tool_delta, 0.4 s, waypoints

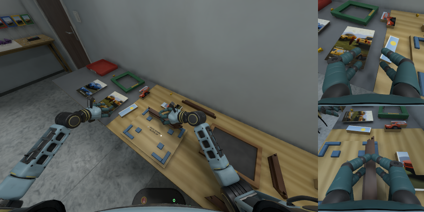R 21 515 390, -68 54 50, 59 0 81, 0, tips 19 -6 131, 19 7 130, -19 18 131, -19 -20 131. L -323 502 430, 29 56 78, 94 0 -35, 43, tips 19 30 131, 19 -30 131, -19 -30 131, -19 30 131. Base. Head 0 48. Camera 592, 0 74 67, 100 0 0

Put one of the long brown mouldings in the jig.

R497502502500500500500t500503499i500496499m500496499r500504499 L500500501500500500501t500500500i500499500m500499500r500501500 B500500500 E501500
